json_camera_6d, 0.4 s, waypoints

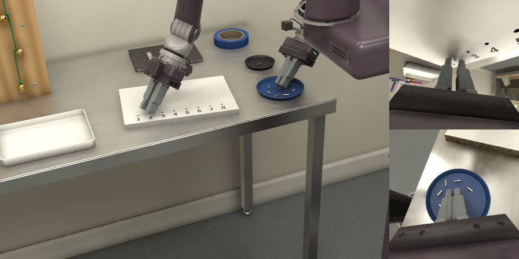R 241 -130 1766, -49 87 -4, -68 -35 65, 4. L -119 -58 1662, -43 90 6, 66 36 -66, 14. Camera 855, -6 -85 -52
{"right": {"position": [0.241, -0.130, 1.766], "rotation": [-0.552, -0.346, -0.759, -0.676, -0.348, 0.650], "gripper": 0.004}, "left": {"position": [-0.119, -0.058, 1.662], "rotation": [0.615, 0.245, 0.749, 0.661, 0.357, -0.660], "gripper": 0.014}}

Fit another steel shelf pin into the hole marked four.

{"right": {"position": [0.238, -0.161, 1.746], "rotation": [-0.584, -0.387, -0.714, -0.602, -0.384, 0.700], "gripper": 0.005}, "left": {"position": [-0.087, -0.093, 1.650], "rotation": [0.680, 0.101, 0.726, 0.645, 0.390, -0.657], "gripper": 0.014}}
